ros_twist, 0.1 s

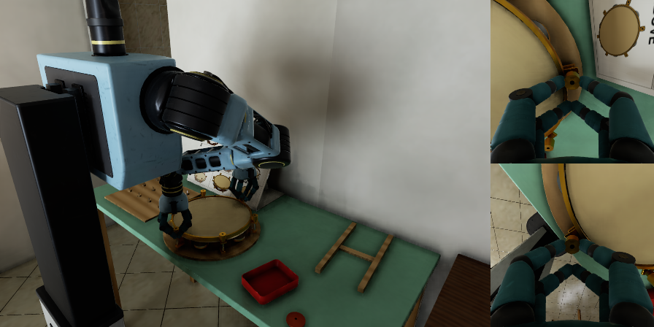R 209 62 81, -1 0 -100, 83 -56 0, 13, tips 19 -15 130, 19 15 131, -19 5 127, -19 -5 127. L 513 61 81, 0 0 -100, 98 -21 0, 14, tips 19 15 131, 19 -15 131, -19 -7 127, -19 5 127. Base. Camera -268 -658 651, 68 62 -38, 67 -74 0

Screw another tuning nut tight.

right_twist: {linear: {x: -0.013, y: 0.034, z: -0.001}, angular: {x: 0.00, y: -0.04, z: -2.15}}
right_gripper: {position: 0.000}
right_thumb: {thumb_x: 0.000, thumb_y: 0.000, thumb_z: 0.000}
right_index: {index_x: 0.000, index_y: 0.011, index_z: 0.010}
right_middle: {middle_x: 0.000, middle_y: 0.010, middle_z: 0.001}
right_ring: {ring_x: 0.000, ring_y: -0.010, ring_z: 0.001}
left_twist: {linear: {x: -0.027, y: 0.029, z: -0.001}, angular: {x: -0.01, y: -0.01, z: -2.16}}
left_gripper: {position: 0.000}
left_thumb: {thumb_x: 0.000, thumb_y: 0.000, thumb_z: 0.000}
left_index: {index_x: 0.000, index_y: -0.010, index_z: 0.005}
left_middle: {middle_x: 0.000, middle_y: -0.010, middle_z: 0.005}
left_ring: {ring_x: 0.000, ring_y: 0.000, ring_z: 0.000}
cmd_vel: {linear: {x: 0.000, y: 0.000}, angular: {z: 0.00}}
